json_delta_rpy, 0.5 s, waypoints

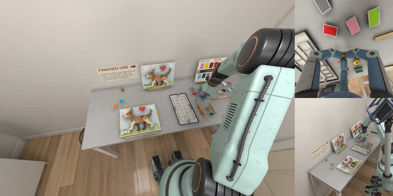R 398 -300 48, 0 0 -100, -79 -62 0, 9, tips 0 -12 133, 12 7 133, -11 6 133. Base. Camera 46 195 665, 57 -12 -81, -21 -98 0

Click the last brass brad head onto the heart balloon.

{"arm": {"position": {"x": 1.0, "y": 106.6, "z": 24.0}, "rotation": {"roll": -0.1, "pitch": 0.1, "yaw": 8.4}, "grip": 0.00, "thumb": {"thumb_x": 0.0, "thumb_y": 2.3, "thumb_z": -1.4}, "index": {"index_x": -3.1, "index_y": -1.9, "index_z": -2.4}, "middle": {"middle_x": 3.0, "middle_y": -1.8, "middle_z": -2.3}}, "base": {"forward": 0.0, "left": -0.5, "turn_left": 0.0}}
